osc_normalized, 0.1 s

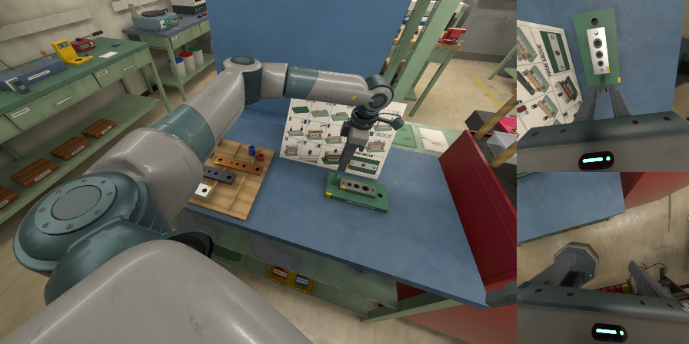R 439 -283 233, 0 0 -100, 0 -100 0, 128. L 673 157 137, 0 0 -100, -92 -38 0, 31. Base. Head 42 48. Camera 115 52 643, 49 45 -75, 67 -74 0

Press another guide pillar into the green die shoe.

[0.000, 0.000, 0.000, 0.000, 0.000, 0.000, -1.00, -0.009, 0.048, 0.085, 0.000, 0.000, 0.000, 0.53, 0.000, 0.000, 0.000, 0.000, 0.000]
